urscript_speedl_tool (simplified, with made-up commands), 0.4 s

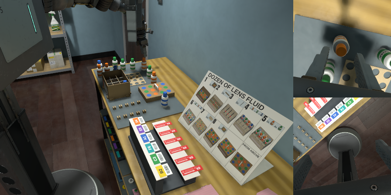R -28 168 554, 0 100 0, -9 0 -100, 110. L -16 593 1390, 15 99 6, 37 0 -93, 44. Base. Camera 730, 0 58 82, 100 -1 0

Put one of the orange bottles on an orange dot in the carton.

right: speedl(in_tool([0.000, 0.000, 0.000, 0.00, 0.00, 0.00]), a=5)
right: rq_move(0)
left: speedl(in_tool([-0.013, -0.001, 0.073, 0.00, 0.00, 0.00]), a=5)
left: rq_move(177)
set_base([0.000, 0.000, 0.000])
